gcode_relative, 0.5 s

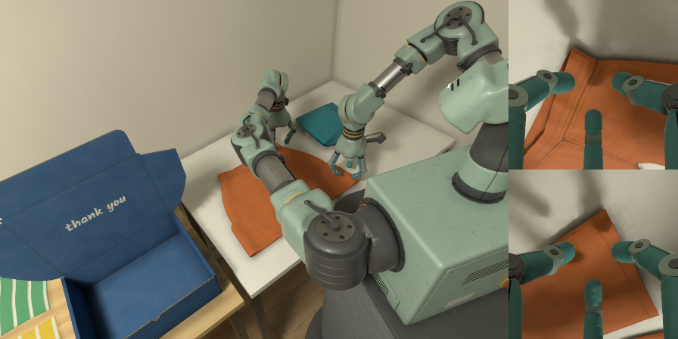R 419 -42 48, 0 0 -100, -75 66 0, 39, tips 0 -28 147, 24 14 146, -24 14 146. L 646 109 48, 0 0 -100, -20 -98 0, 39, tips 0 28 146, 24 -14 146, -24 -13 146. Base. Camera -182 371 785, 70 -13 -71, -30 -95 -11

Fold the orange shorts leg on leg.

T1 G91 G1 X1.7 Y1.5 Z-14.2 A0.0 B0.0 C0.0 S39.7
T2 G91 G1 X1.1 Y-0.8 Z-14.2 A-0.2 B-0.3 C0.0 S39.7
